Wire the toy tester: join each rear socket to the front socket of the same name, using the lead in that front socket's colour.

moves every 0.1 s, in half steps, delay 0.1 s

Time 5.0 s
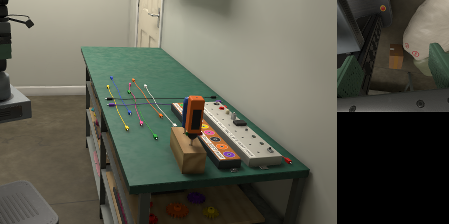C521 R363578561500600500563499422094e319520633

hold
B497500495
B490500484
B480501467
B471501451
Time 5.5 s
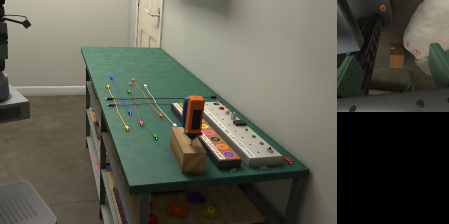C521 R358578556500600499559499419094e316520630

B464502441
R498500498 B459502434
B458503430
B458503432
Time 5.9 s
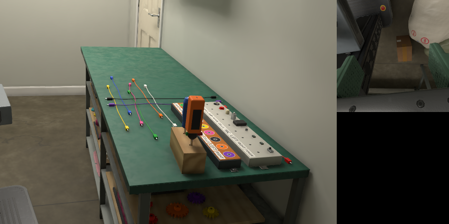C521 R331578539500600499542499409094e306520620

B461502438
B466502447
R502500502 B474501457
B483501473
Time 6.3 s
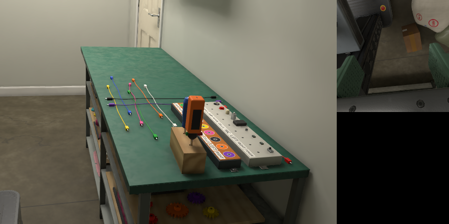C521 R307578529500600499526499403094e296520613

B492501489
B501500493
B507500486
B512500473
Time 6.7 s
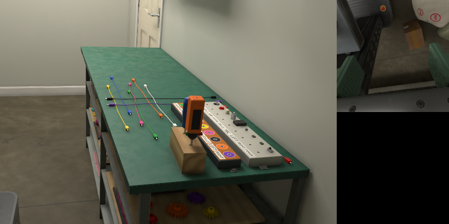C521 R304578528500600499522499403094e296520612

B517500461
B521499451
B524499441
B528499434
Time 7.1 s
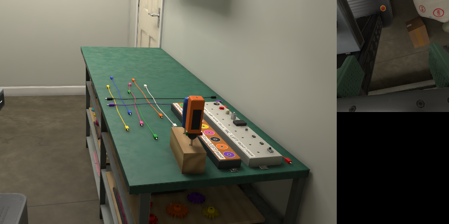C521 R303578527500600499509499400094e307520612

B531498430
B533498423
B534498421
B535497419
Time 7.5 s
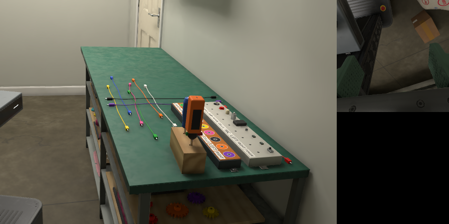C521 R303578526500600499487499401094e324520608

R500500500 B534497420
B533497423
B531498430
B530498434
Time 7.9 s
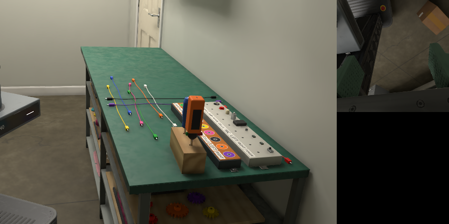C521 R301578525500600499464499407094e341520600

B526498441
B522498450
B518499461
B513499472
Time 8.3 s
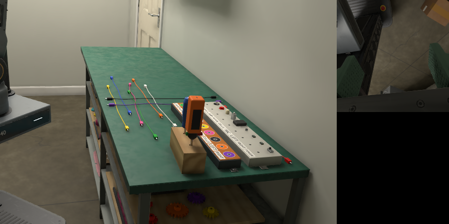C521 R300578524500600499450499413094e351520592

R500500498 B508499482
R500500500 B504499494
B504499505
B508499516
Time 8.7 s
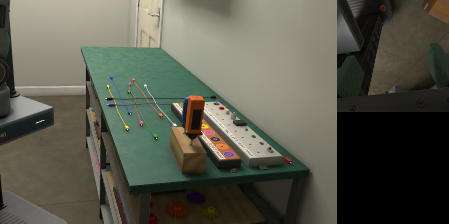C521 R300578524500600499447499415094e353520590

B514500528
R502500498 B520500540
B524501549
R502500498 B529501558
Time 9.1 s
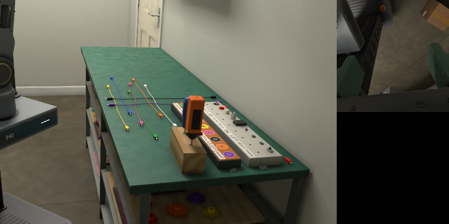C521 R314578517500600499456499410094e360520588

B534502567
B538502574
B540503578
B541503581
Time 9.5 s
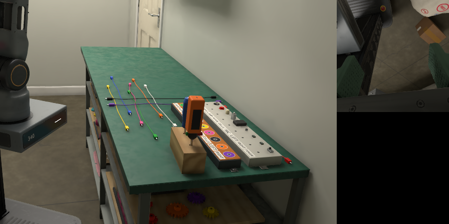C521 R343578508500600499476499403094e373520587

B542503583
B541503580
B542504580
B540504576
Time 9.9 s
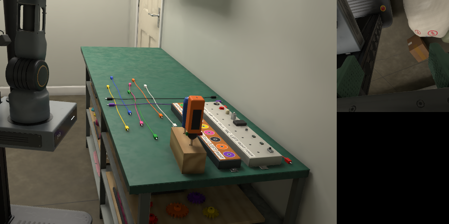C521 R378578505500600499500499400094e388520590

B537503569
B533503561
B528502553
B525502545
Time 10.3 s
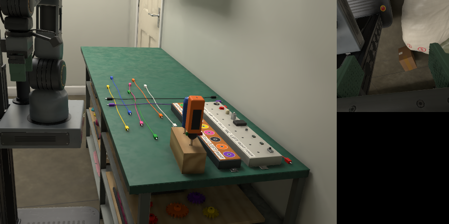C521 R405578510500600499519499402094e399520594

B520502535
B514501524
B508501513
R498500500
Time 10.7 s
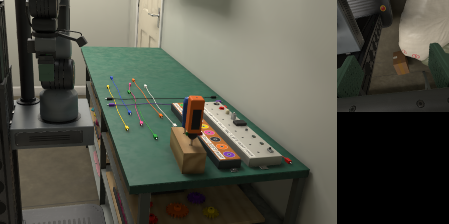C521 R417578513500600499527499404094e404520597

hold
hold
hold
R513494509500500500460 B500500500
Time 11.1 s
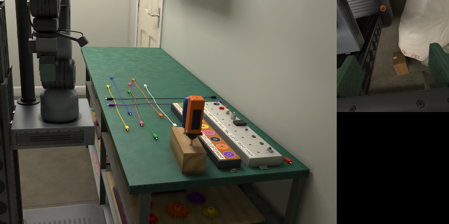C521 R417578513500600499527499404094e404520597

R529490520500498502460
R553508534498490506460
R571530545495480512500
R576540549493470519460
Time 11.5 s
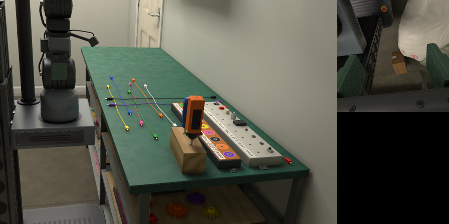C521 R428580520495600497534499406079e399521600

R569540547489462521460
R565542544486456523460
R563540544484452525467
R563540542482452523500
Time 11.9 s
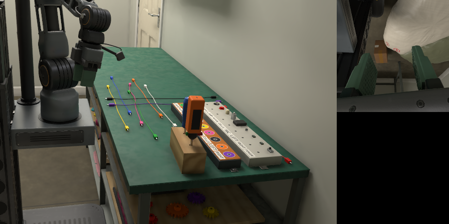C521 R442589530480597484562499421043e392521594

R565542544477450522500
R565542546475450520500
R567542543473448518500
R565544544471448516500
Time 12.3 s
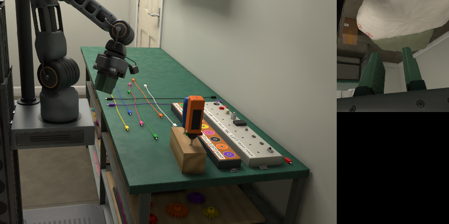C521 R457598540476587457587499450028e395519585

R565544546471448514500
R565544546469448510500
R565542544468448506500
R565544544468448502500
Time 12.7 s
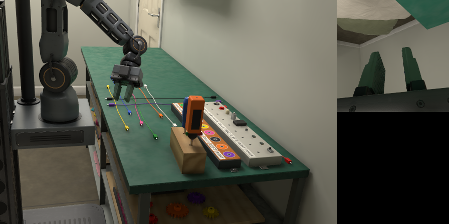C521 R471607550491572432599500486028e409518581

R569546545468448500500
R571550547470452498500
R577558547474456496500
R573562535482470495500
